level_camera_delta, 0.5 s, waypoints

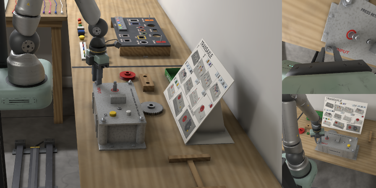R -131 837 1737, 0 100 0, 55 0 -84, 27. Camera 957, 3 46 89, 100 -6 0

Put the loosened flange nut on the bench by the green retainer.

R500500500500500499473
